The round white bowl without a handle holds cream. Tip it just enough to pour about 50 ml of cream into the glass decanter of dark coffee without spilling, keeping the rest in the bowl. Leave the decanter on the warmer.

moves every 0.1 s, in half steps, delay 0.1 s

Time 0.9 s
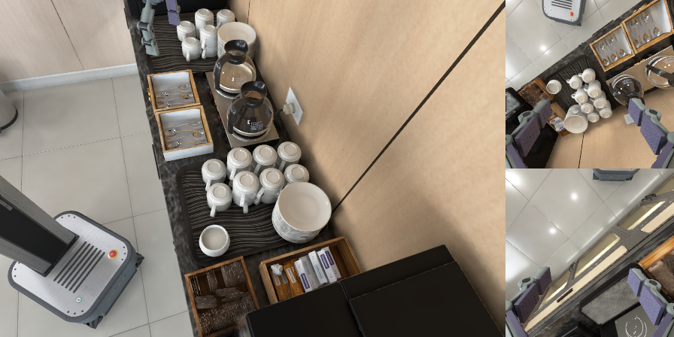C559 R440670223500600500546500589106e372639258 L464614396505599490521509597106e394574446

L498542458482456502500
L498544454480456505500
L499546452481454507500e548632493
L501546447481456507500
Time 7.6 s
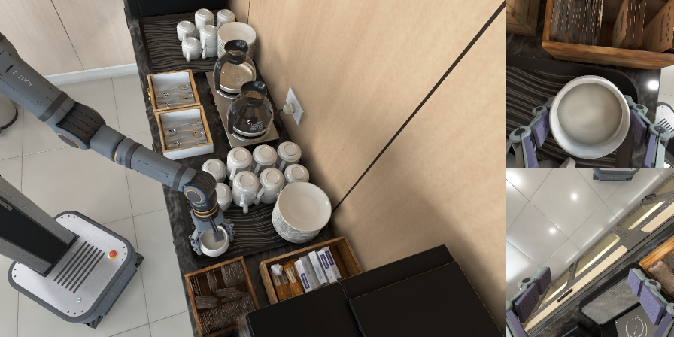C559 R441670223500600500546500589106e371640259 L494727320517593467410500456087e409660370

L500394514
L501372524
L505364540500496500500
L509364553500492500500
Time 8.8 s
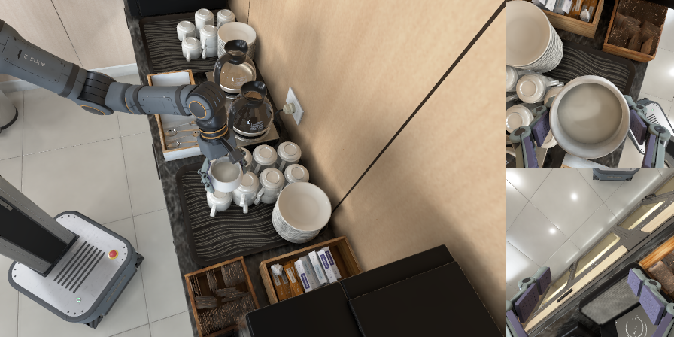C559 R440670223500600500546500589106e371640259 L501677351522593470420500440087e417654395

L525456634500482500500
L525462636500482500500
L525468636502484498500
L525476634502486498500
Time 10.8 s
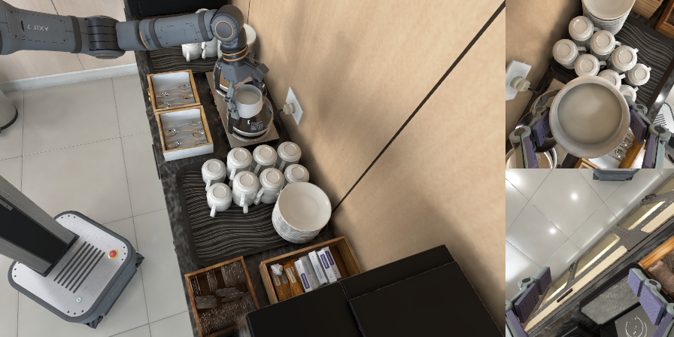C559 R441670223500600500546500589106e371640259 L513667401528593475433500426087e418636423

hold
hold
L501496506497500496500
L506496517493498493500
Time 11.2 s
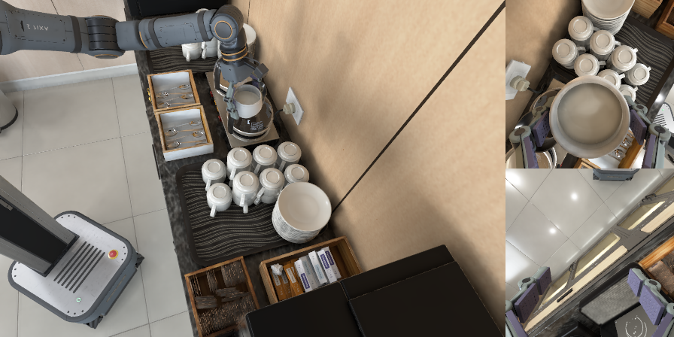C559 R441670223500600500546500589106e371640259 L512667401527593475433500426087e418637423

L517496538488498486500
L530498556483500480500
L538498571478500473500
L541500575474500469500
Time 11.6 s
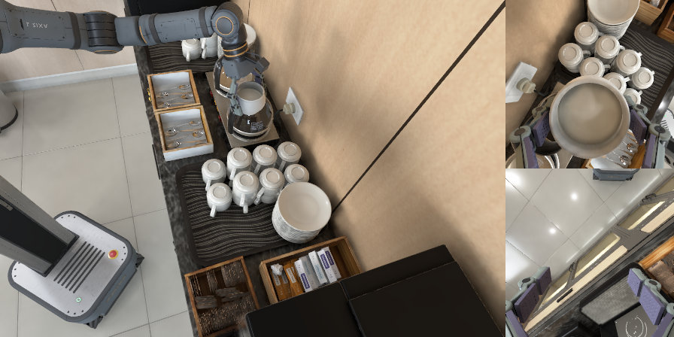C559 R441670223500600500546500589106e371640259 L516668405533589470433500426087e417635426

L538498571473498467500
L533496562473498465500
L525494547473498465500
L517494534473498465500
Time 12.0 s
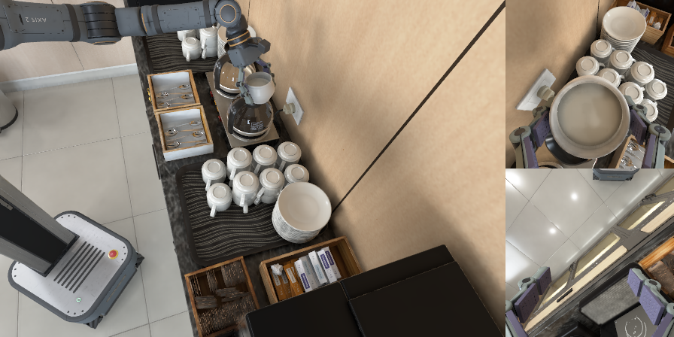C559 R441670224500600500546500589106e371640258 L523669417547577456432499426087e415632430

L509494519473500467500
L501492508473500467500
L498490500471500466500
L496492499471498466500
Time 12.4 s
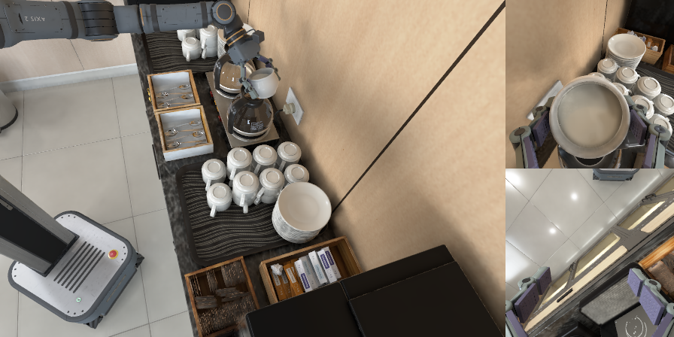C559 R441670223500600500546500589106e371640258 L527668421560558445432500426087e413632433

L496490501476498471500
L494492499481498476500
L494492499488500484500
L494494497490500489500
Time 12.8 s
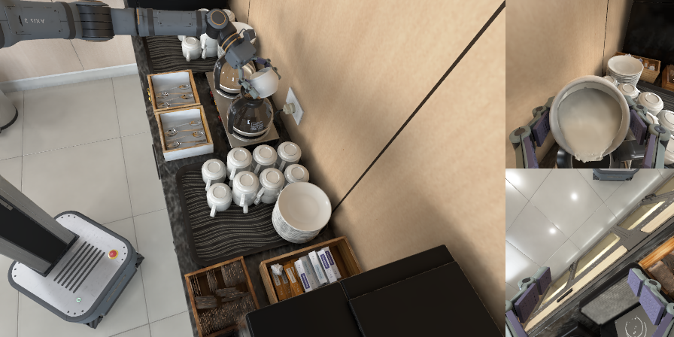C559 R441670224500600500546500589106e371639258 L527668421568539438433500426087e410634434

L494492499493500493500
L494492497495500495500
L494494497495500495500
L494494497495500493500
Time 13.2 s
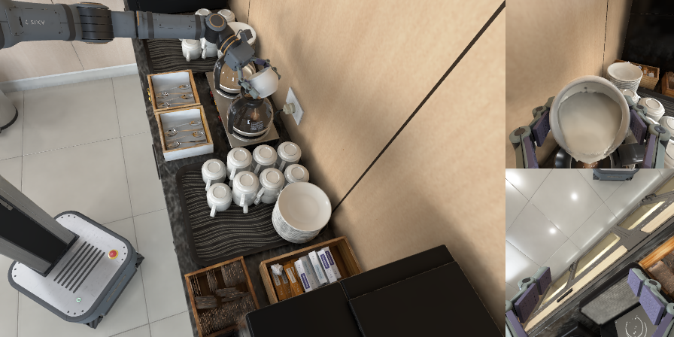C559 R441670223500600500546500589106e371639258 L527668421570532436433500426087e409635434

L494494499493500493500
L494492499493500493500
L494494497495500493500
L494494497495500493500
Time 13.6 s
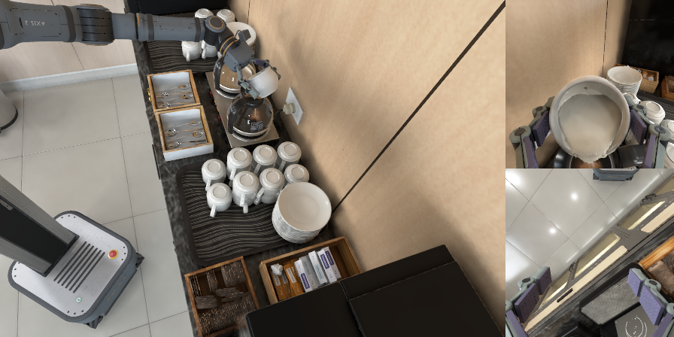C559 R441670223500600500546500589106e371640258 L527667421571527435433500426087e410636433

L494494497495500493500
L494494497493500493500
L494494499493500493500
L494494499493500493500
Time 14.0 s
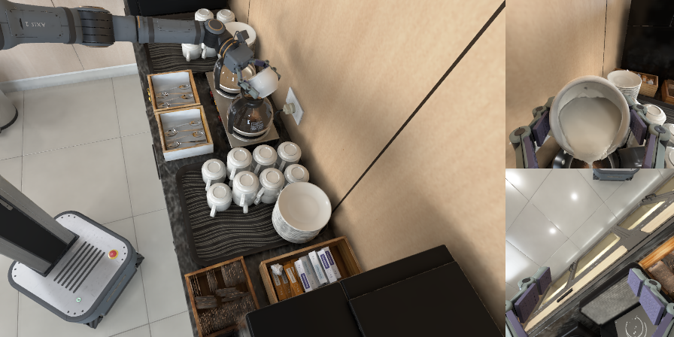C559 R441670223500600500546500589106e371639258 L527667421572522434433500426087e410637432

hold
hold
L494494497500500498500
hold
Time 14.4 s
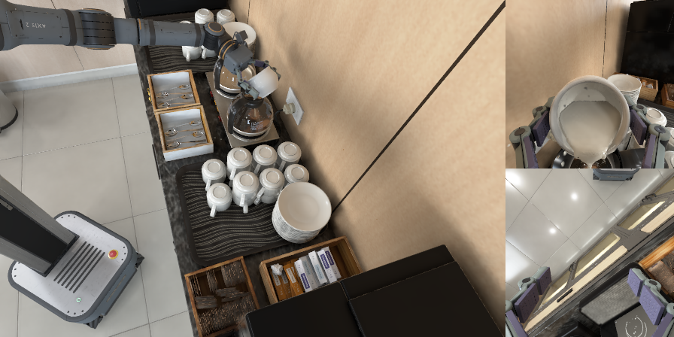C559 R441670223500600500546500589106e371639258 L527667421573518434433500426087e411637431

hold
L494494497502500502500
L494496497510500511500
L494496499519500522500
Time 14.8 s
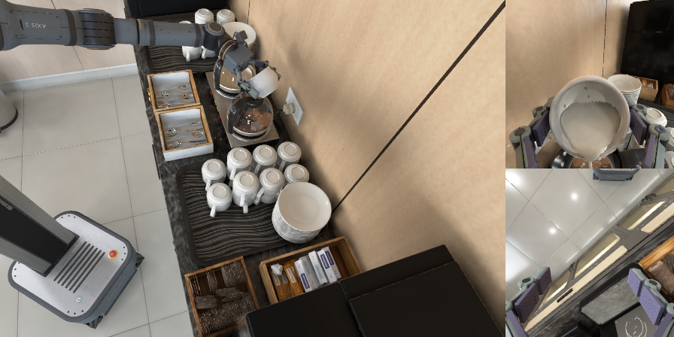C559 R441670223500600500546500589106e371639258 L527667421573518434433500426087e411637431

L492498499526500531500
L492498501529500532500
L492498499526500529500
L494494501521498521500
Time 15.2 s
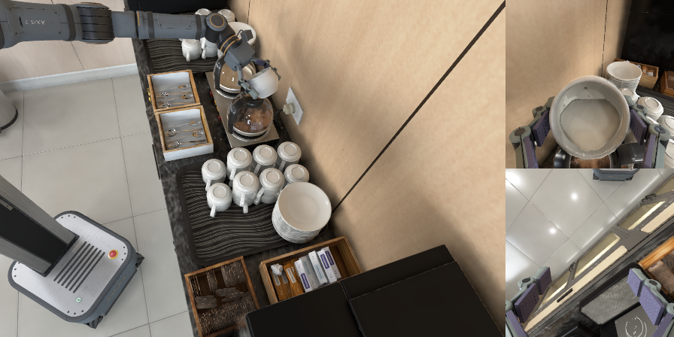C559 R440670224500600500546500589106e371639258 L527668421569536437432499426087e410635434

L494496501514498516500
L494494501510500511500
L492494501507500507500
L492496499507500505500
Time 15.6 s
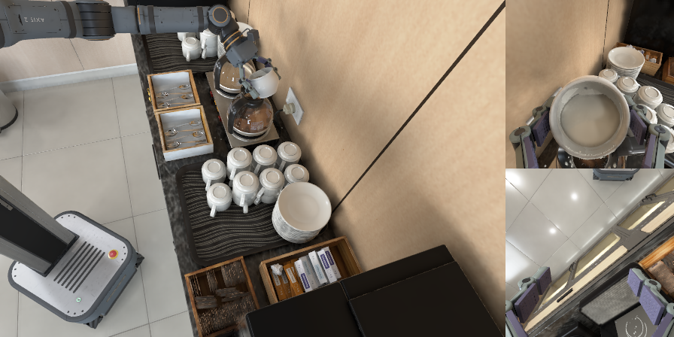C559 R441670223500600500546500589106e371639258 L527668421564550442433500426087e411633434

L492496499509500509500
L492496497512500514500
L491496493519500522500
L488496488524500529500
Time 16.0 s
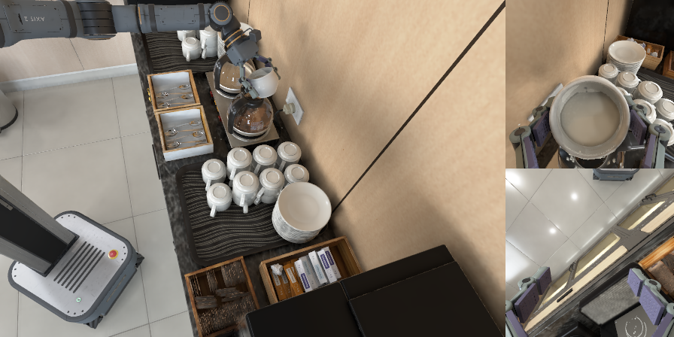C559 R440670224500600500546500589106e371640258 L526668422561556444433500426087e412632433

L478496475529500532500
L468494460531500534500
L458492443531500534500
L450490432531500534500
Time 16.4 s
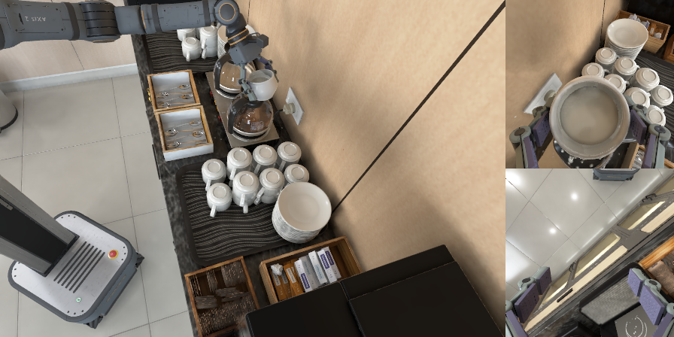C559 R441670223500600500546500589106e371640258 L524669418550574455433500426087e415631431

L445490423529500532500
L445490423526500531500
L454490434519500524500
L465490452512500516500
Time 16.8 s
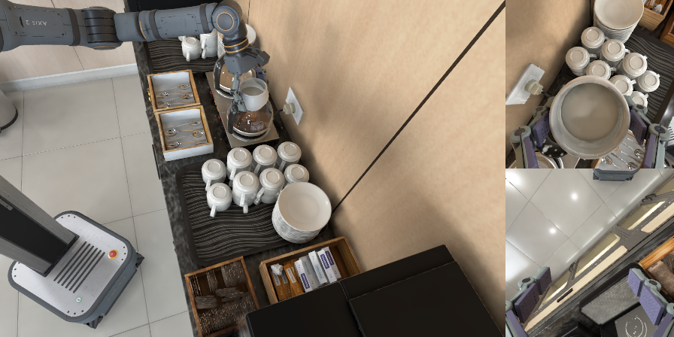C559 R440670223500600500546500589106e371640258 L516668407535589469433501426087e416634427

L478494473
hold
L493496495500502502500
hold
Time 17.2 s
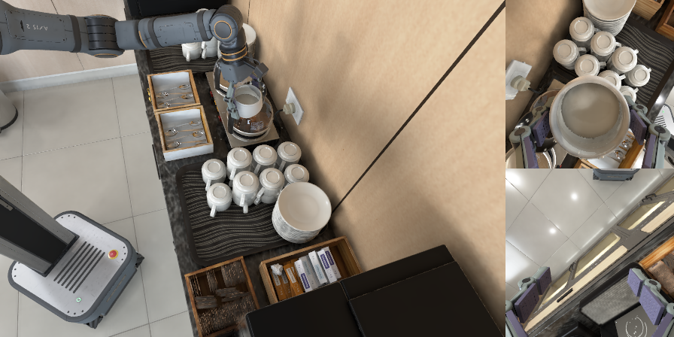C559 R441670223500600500546500589106e371640259 L513667401528593475433500425087e418636423

hold
hold
L494494499
hold
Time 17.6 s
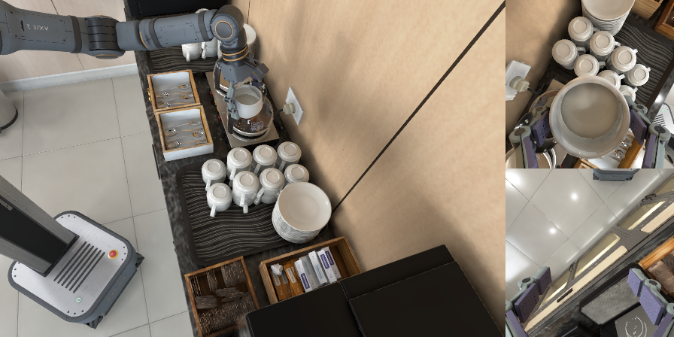C559 R441670223500600500546500589106e371640259 L513668400527593475433500426087e418637422

hold
hold
hold
hold
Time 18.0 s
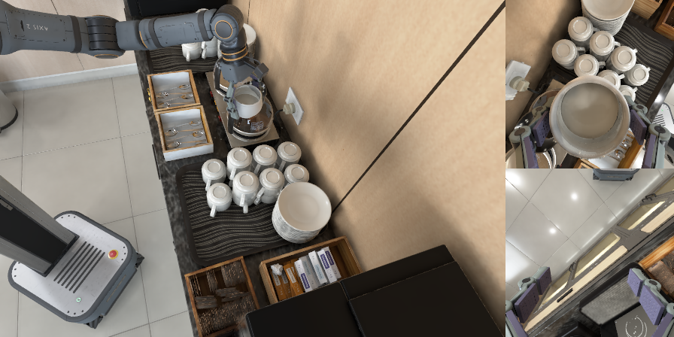C559 R440670223500600500546500589106e371640259 L512667401527593475433500426087e418636423

hold
hold
hold
hold
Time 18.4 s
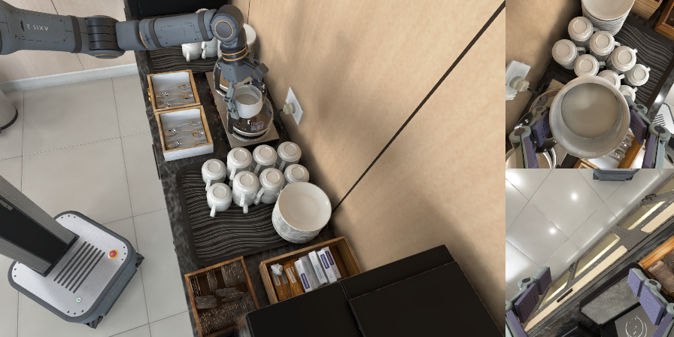C559 R441670223500600500546500589106e371640259 L512667401527593475433500426087e418636423

hold
hold
hold
hold
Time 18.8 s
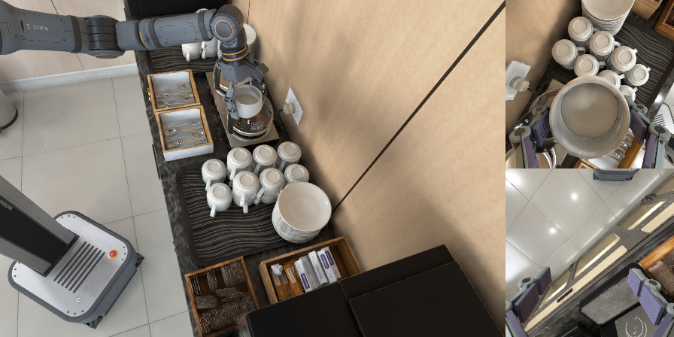C559 R441670223500600500546500589106e371640259 L512667401527593475433500426087e418636423

hold
hold
hold
hold
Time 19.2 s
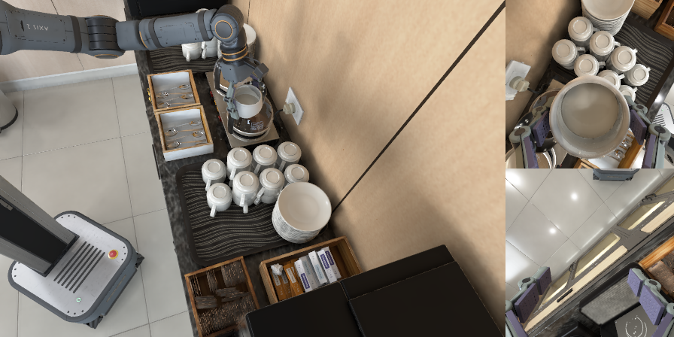C559 R441670223500600500546500589106e371640259 L512667401527593475433500426087e418636423

hold
hold
hold
hold
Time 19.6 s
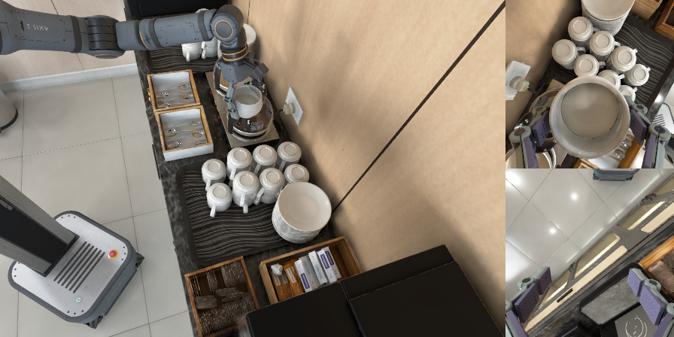C559 R441670223500600500546500589106e371640259 L512667401527593475433500426087e418636423

hold
hold
hold
hold
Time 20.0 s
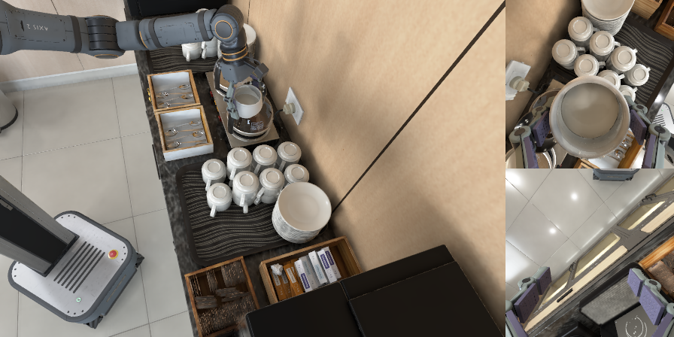C559 R441670223500600500546500589106e371640259 L512667401527593475433500426087e418636423

hold
L492496489
L491496477
L485496454500502500500
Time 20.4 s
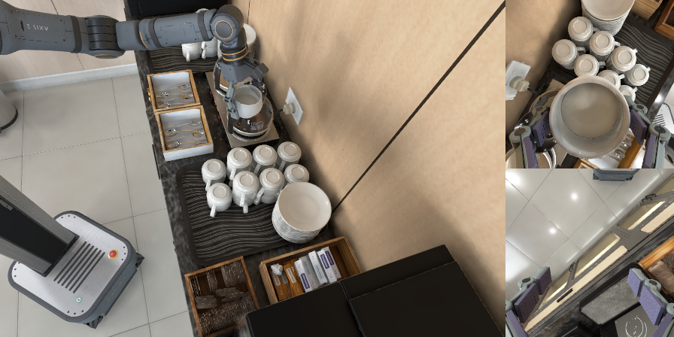C559 R441670223500600500546500589106e371640259 L512667400527593475433500426087e418636423

L480496432500504500500
L475498407500508500500
L471502389500510500500
L469508377500512500500
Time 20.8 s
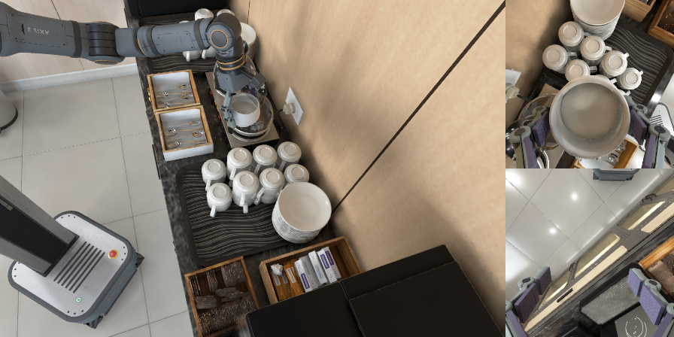C559 R441670224500600500546500589106e371640259 L510668391527593474431500427087e418640420

L468514371500514498500
L468522369500516498500
L468528371498516500500
L468536373498518500500
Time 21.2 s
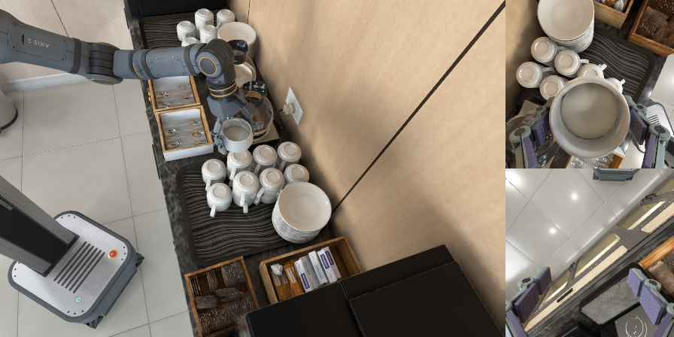C559 R441670223500600500546500589106e371640259 L505671370526593473426501433087e418648409

L469542377498518500500
L469550381500520500500
L470558385500520500500
L473570391500520500500
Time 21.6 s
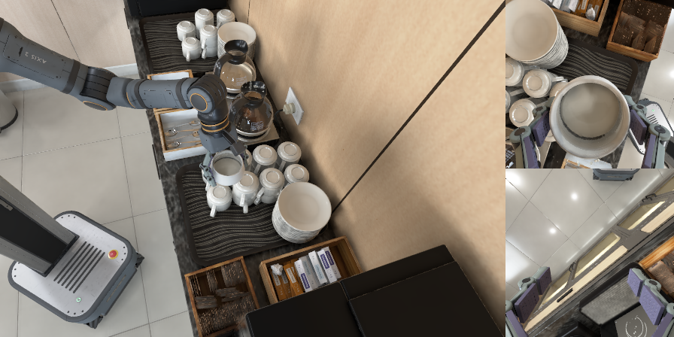C559 R441670223500600500546500589106e371640259 L500678349522593470419500441087e416655394

L474580399498518500500
L475590409498518498500
L479600420500518498500
L481610436500514498500
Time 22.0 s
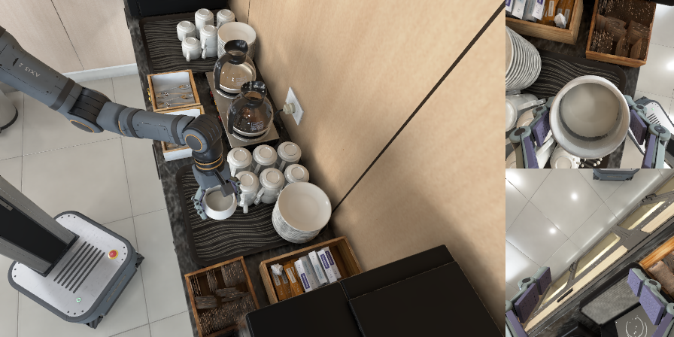C559 R440670223500600500546500589106e371640259 L496692332518593467413499450087e412659380

L485616450
L487618465
L491612477
L492596489
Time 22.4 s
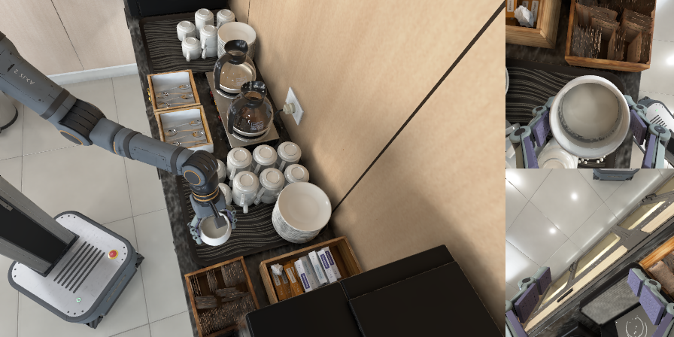C559 R440670223500600500546500589106e371640259 L494711322516593466410500456087e409661373

L495574497
L496550503
L497532505
hold
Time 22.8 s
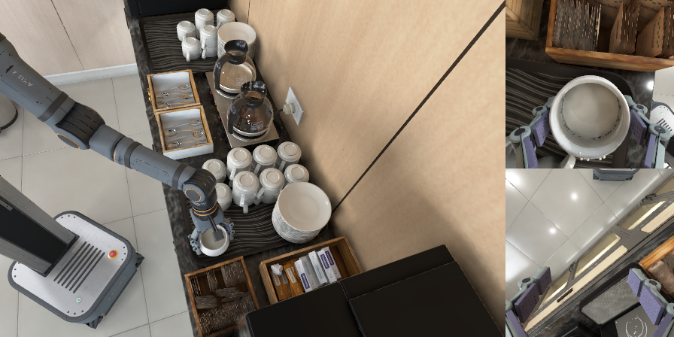C559 R440670223500600500546500589106e371640259 L493726320516593466410500456087e409660370

L496504503500500500500
hold
hold
hold
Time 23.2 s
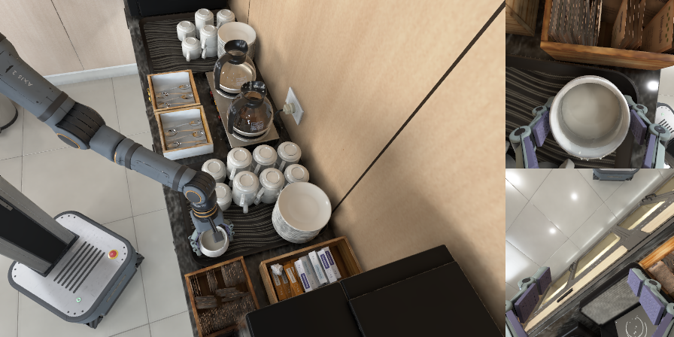C559 R440670223500600500546500589106e371640259 L493728320517593466410500456087e409660370

hold
hold
L499496504
hold
